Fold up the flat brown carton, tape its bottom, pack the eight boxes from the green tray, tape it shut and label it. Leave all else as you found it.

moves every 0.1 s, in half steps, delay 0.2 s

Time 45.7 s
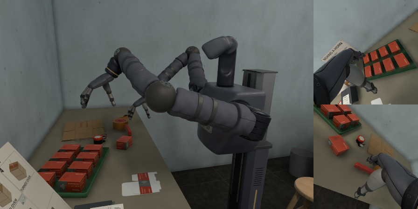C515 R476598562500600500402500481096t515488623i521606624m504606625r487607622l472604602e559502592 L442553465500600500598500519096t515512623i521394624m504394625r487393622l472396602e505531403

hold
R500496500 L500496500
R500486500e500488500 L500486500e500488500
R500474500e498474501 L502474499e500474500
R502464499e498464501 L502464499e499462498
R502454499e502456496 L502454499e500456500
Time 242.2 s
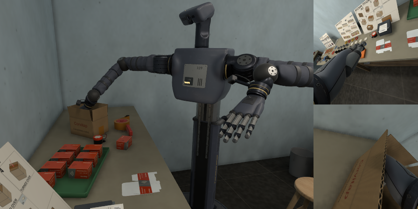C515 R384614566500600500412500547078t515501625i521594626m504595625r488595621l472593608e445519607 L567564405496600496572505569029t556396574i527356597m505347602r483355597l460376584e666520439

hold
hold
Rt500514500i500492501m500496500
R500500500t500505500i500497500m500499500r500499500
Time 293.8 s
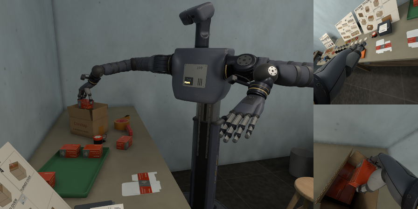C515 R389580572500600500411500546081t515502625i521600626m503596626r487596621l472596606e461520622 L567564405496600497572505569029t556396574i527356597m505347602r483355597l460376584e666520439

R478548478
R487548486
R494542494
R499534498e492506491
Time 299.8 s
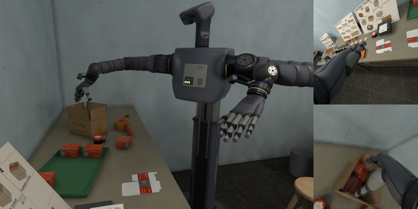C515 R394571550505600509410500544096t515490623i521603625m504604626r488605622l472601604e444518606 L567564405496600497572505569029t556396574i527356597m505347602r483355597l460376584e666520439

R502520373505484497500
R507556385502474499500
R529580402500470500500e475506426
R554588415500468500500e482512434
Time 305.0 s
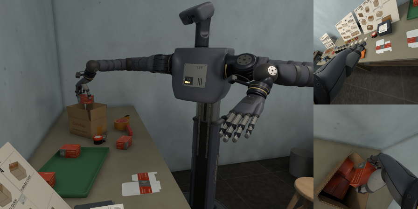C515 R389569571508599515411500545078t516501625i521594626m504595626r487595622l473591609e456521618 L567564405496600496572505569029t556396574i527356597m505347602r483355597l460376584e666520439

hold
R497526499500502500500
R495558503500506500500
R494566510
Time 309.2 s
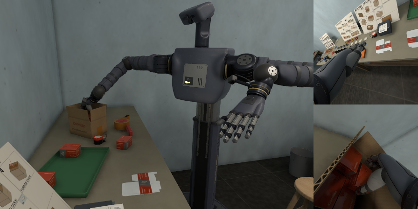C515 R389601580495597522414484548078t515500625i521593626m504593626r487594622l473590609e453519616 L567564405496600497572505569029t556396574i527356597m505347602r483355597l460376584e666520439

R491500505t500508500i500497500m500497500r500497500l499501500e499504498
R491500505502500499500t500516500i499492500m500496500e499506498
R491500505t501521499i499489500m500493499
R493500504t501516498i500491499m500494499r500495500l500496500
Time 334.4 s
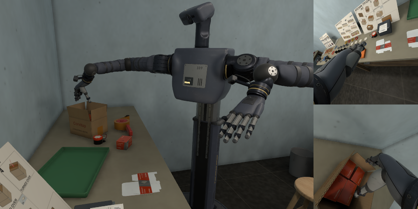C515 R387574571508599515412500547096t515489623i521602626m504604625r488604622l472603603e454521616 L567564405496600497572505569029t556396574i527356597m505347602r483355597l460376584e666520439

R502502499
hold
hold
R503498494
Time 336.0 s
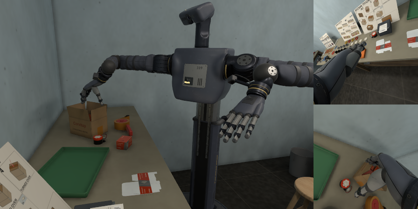C515 R419565518498599511402496521096t515489623i521602626m504604625r488604622l472603603e433513585 L567564405496600497572505569029t556396574i527356597m505347602r483355597l460376584e666520439

R565490397497484499500e479480385
R565488397496484500500e491464382
R564488395496484500500e505440381
R564488395497484499500e517428383
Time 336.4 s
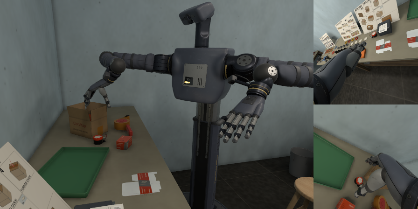C515 R431563498497600509401496511096t515489623i521602626m504604625r488604622l472603603e428510565 L567564405496600497572505569029t556396574i527356597m505347602r483355597l460376584e666520439

R563488398497484499500e529434388
R563486398495484499500e535456394
R562488396495484499500e534478404
R562490396496482498500e539492405
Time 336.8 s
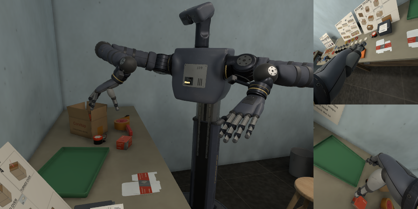C515 R447560472495600506400495497096t515489623i521602626m504604625r488604622l472603603e434494533 L567564405496600496572505569029t556396574i527356597m505347602r483355597l460376584e666520439

R563494398496482498500e544498409
R565498397496484498500e550502411
R564502395496484498500e553508416
R562506396496484498500e556512421
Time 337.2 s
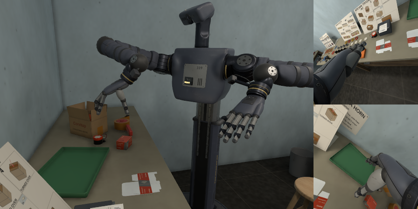C515 R461558449496600504401497485096t515489623i521602626m504604625r488604622l472603603e444493513 L567564405496600497572505569029t556396574i527356597m505347602r483355597l460376584e666520439

R560510397496484498500e558524424
R562510396496482498500e561530430
R562512396498482497500e569530432
R557510404496484498500e570524441
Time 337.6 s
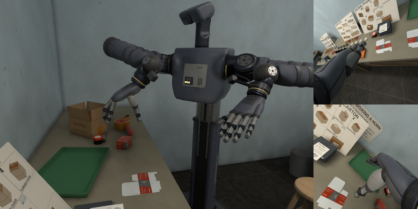C515 R476560426498600502404499473096t515489623i521602626m504604625r488604622l472603603e457498495 L567564405496600496572505569029t556396574i527356597m505347602r483355597l460376584e666520439

R535506440
R509500481497498499500
hold
hold
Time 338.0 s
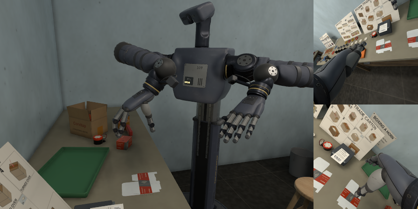C515 R486561409499600501407500464096t515489623i521602626m504604625r488604622l472603603e468501487 L567564405496600497572505569029t556396574i527356597m505347602r483355597l460376584e666520439

R497500502
hold
B497500505
B489500518
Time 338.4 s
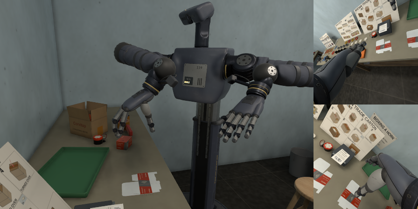C515 R485561409500600500407500464096t515489623i521602626m504604625r488604622l472603603e467501487 L567564405496600497572505569029t556396574i527356597m505347602r483355597l460376584e666520439

R502498503 L502498503 B478499536
B469499552
R514492508 B463498560
L507498505 B462498562
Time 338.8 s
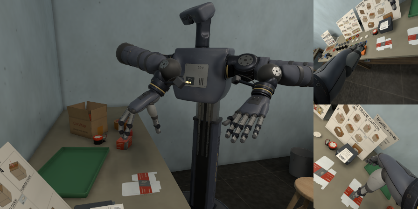C515 R497562409500600500409501458096t515489623i521602626m504604625r488604622l472603603e477501485 L579564410497600497567504574029t556396574i527356597m505347602r483355597l460376584e679520456

R500500500 B466498556
B473499544
R491504496 B484499526
R491504496 L493500495 B493499509
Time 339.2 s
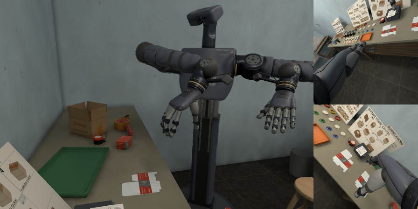C515 R528561413499600500417499444096t515489623i521602626m504604625r488604622l472603603e492501484 L608564427496600496554506584029t556396574i527356597m505347602r483355597l460376584e696520483

R491504493 L493502492 B492500499
B482500498
B471500499
B462499501
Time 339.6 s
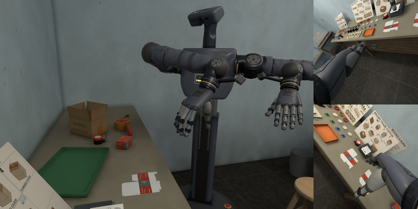C515 R535562415500600501420500440096t515489623i521602625m504604625r488604622l472603603e497501488 L615564433497600496551505586029t556396574i527356597m505347602r483355597l460376584e702520495

B453499500
L502496508 B446500499
B440500498
B437500500
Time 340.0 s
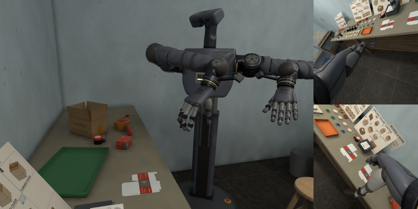C515 R542561434500600500420500440096t515489623i521602626m504604625r488604622l472603603e504501506 L622564452497600496550505586029t556396574i527356597m505347602r483355597l460376584e708520515

B435500500
B434500500
B435500500
B439500500
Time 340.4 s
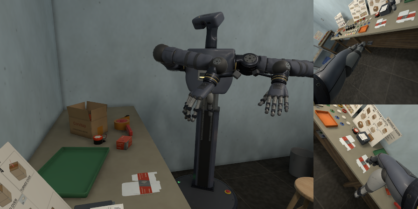C515 R549561457500600500420500440096t515489623i521602626m504604625r488604622l472603603e510501527 L629564475497600496550505586029t556396574i527356597m505347602r483355597l460376584e715520535

B445500500
B451500500
B459500500
R499502498 B468500500
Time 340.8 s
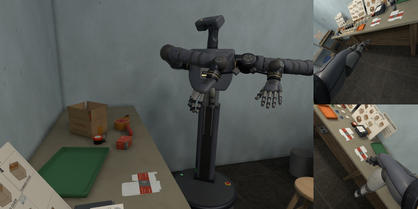C515 R559561485500600500420500440096t515489623i521602626m504604625r488604622l472603603e521501557 L638563504497600495550506586029t556396574i527356597m505347602r483355597l460376584e725520565

B479500500
B489500500
B498500498
B505500492
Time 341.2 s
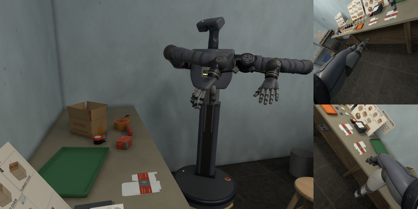C515 R563561497500600500420499440096t515489623i521602626m504604625r488604622l472603603e524501566 L642563515497600495550506586029t556396574i527356597m505347602r483355597l460376584e728520574

B510500483
B514499474
R496500500 B517499466
L495500499 B521499459
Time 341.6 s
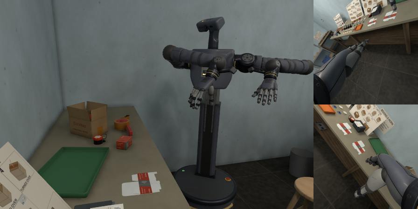C515 R557561496500600500418500443096t515489623i521602626m504604625r488604622l472603603e519501567 L637564511497600496553505584029t556396574i527356597m505347602r483355597l460376584e723520566

B525499452
B529498445
R497502499 B532498439
B534498435
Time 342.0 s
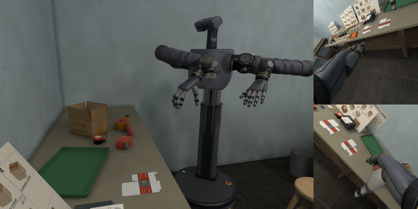C515 R537561495500600500412500453096t515489623i521602626m504604625r488604622l472603603e509501570 L618564501496600496563505578029t556396574i527356597m505347602r483355597l460376584e712521547

L496500500 B536497430
R497500502 B538497425
B539497424
B540497422
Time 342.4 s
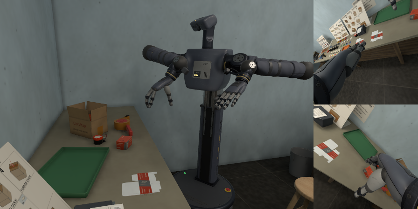C515 R496561500500600500403500475096t515489623i521602626m504604625r488604622l472603603e484501581 L577564486495600497579505561029t556396574i527356597m505347602r483355597l460376584e674521505

L499498503 B541497420
B542497420
B541497421
B539497422
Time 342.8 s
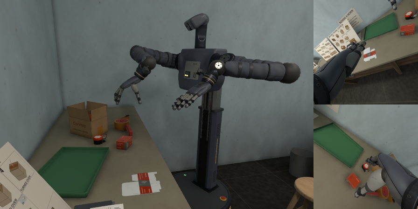C515 R457561514500600500400500499096t515489623i521602626m504604625r488604622l472603603e464501596 L532564481495600498592505540029t556396574i527356597m505347602r483355597l460376584e631521476

B538497425
B537497430
B534497434
B531497439
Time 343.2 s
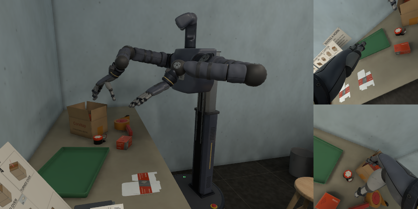C515 R423561537500600500403500523096t515489623i521602626m504604625r488604622l472603603e450501614 L488564488495600500598505517029t556396574i527356597m505347602r483355597l460376584e583521459

R503498501 B528498446
B525498454
L504498500 B522498460
R503498498 B518498467
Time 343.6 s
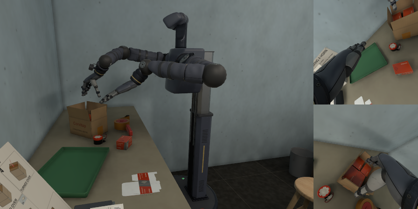C515 R401562560500600500408500540096t515489623i521602626m504604625r488604622l472603603e442501630 L456564500495600500600505499029t556396574i527356597m505347602r483355597l460376584e546521454

B513499475
L503500498 B508499482
R505498497 B504499489
L506498499
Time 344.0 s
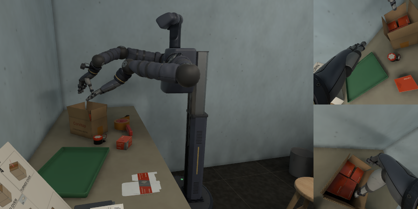C515 R391562572500600500412500548096t515489623i521602625m504604625r488604622l472603603e439501636 L441564507495600501599505490029t556396574i527356597m505347602r483355597l460376584e531521453

hold
hold
hold
hold
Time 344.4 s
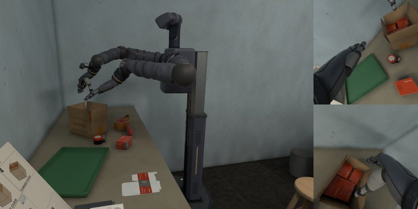C515 R391561574500600500413500549096t515489623i521602626m504604625r488604622l472603603e439501637 L439564508495600501599505488029t556396574i527356597m505347602r483355597l460376584e529520453

hold
hold
hold
R489506504497500495500t500498500i500504499m500502500r500503500l500502499 L507516535502532503500 B500500500
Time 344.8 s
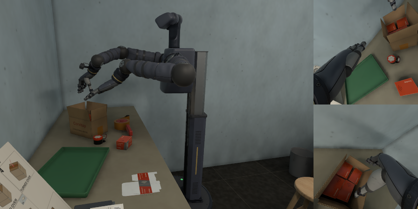C515 R391561575500600500413500550096t515489623i521602626m504604625r488604622l472603603e439501638 L439564509495600501599505488029t556396574i527356597m505347602r483355597l460376584e528520453

R477512509495500491500 L512538567505566509500
R472516512494500490500m500502500 L510570561506574510500
R473516509493500488500 L506596543506570510500
R475514508493500488500 L504604535506560510500
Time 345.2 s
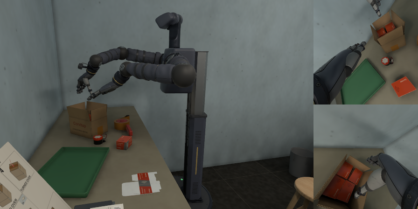C515 R388563576504600498413505550096t515487623i521605624m504606625r488607622l472605602e439504639 L441570518492600505590509458029t556396574i527356597m505347602r483355597l460376584e528522454

R475514508494498490500 L503598537507550508500
R474514511494498490500 L501578553505532504500
R474516511494500490500 L497558567502516503500
R474514511492500491500 L497542574499502503500
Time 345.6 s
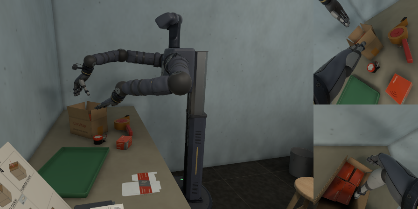C515 R382566577513599493414515549096t515487623i521606624m504606626r488607622l472605602e438508639 L441591526490599513565517425029t556396574i527356597m505347602r483355597l460376584e522534456

R477518509492500491500 L496530572500492500500
R487536505 L495512547
R500554500499500498500 L492500518
R507562496e499530494 L491494505
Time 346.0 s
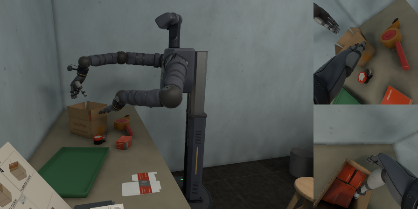C515 R377571579521597488415524547096t515488623i521606624m504606626r488607622l472605602e438512637 L440600542489598514564517425029t556396574i527356597m505347602r483355597l460376584e515547461

R510558494e501522497 L489492504
R521532488 L478490513
R534508483 L464490521
R537500481499500498500 L459496524
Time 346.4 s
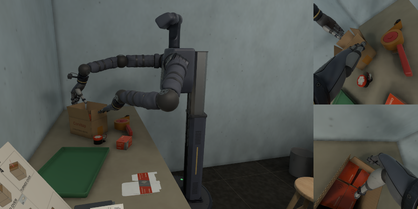C515 R379583578521597488416525548096t515488623i521606624m504606626r488607622l472605602e438517637 L438599544489598514564517425029t556396574i527356597m505347602r483355597l460376584e512549462

R539504480498500497500 L459506524
R538512478495500491500 L462518522
R536518479493500483500i500496501m500495500r500498500 L464526521m499498498
R529526483493500483500i500496502m500494501 L469534518498500501500m499497497
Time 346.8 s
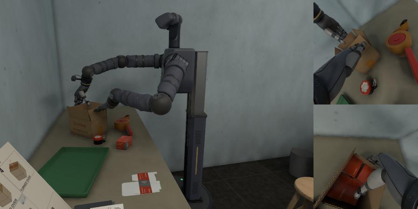C515 R385584574522597487416525547096t515488623i521609623m504610625r488608621l472605602e438517637 L430598548489598514564518425028t556396574i527356597m505349604r483355597l460376584e506553466

R522532487492500486500i500495502m501493501 L476538514m498497497
R516526491m501492502 L486530508
R507512496i500499500m501491502 L497514502
R497492502500500500500i500501500m500493502 L507490496m498501502
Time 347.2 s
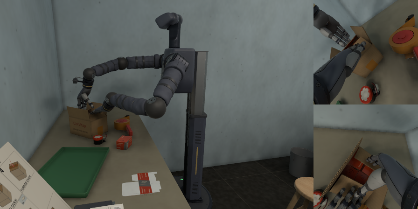C515 R392589571531593482419536546096t515488623i521605625m504610624r488606621l472605602e438522637 L423605552488598514564519425030t556396574i527356597m505345600r483355597l460376584e500559472

R490478506503500505500i500502499m500494501 L516472491m498502502
R481474511506500510500 L521468485m498503503
R480478514508500514500 L527470482m498504504
R496478509512500521500i500501500m500500501e499472505 L535478473m499500499
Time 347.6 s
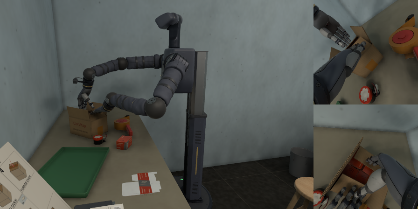C515 R391587571529594483418534546096t515488623i521604625m504604626r488606621l472605602e438520637 L425603551488598514564518425031t556396574i527356597m504345600r483355597l460376584e502558470

R515476503516500528500m499502500e501464502 L543484463499504498500m500498496
R528476500518500531500m499503500e501466495 L546486457500506500500m501496495
R528478500517500529500m500504499e503472494 L540488453500506500500m502497496
R516486500510500517500 L503494433502514499500
